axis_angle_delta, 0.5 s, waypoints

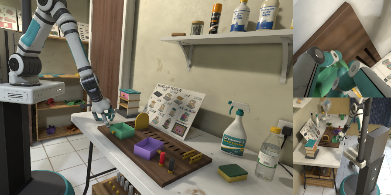R 513 -5 823, 25 45 -85, 74 48 47, 18, tips 0 -14 146, -20 7 93, 11 15 147, -10 15 147, -47 -15 147. Base. Camera 730 -898 1153, -1 98 -20, 99 3 10

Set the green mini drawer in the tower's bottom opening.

position: 1.6 -3.9 1.0; rotation: -0.10 -0.37 0.92 2.0; index: 0.0 0.0 0.1; middle: -0.1 -0.1 0.1; ring: 0.0 0.0 0.0; little: 0.0 0.0 0.0
base: 0.0 0.0 0.0
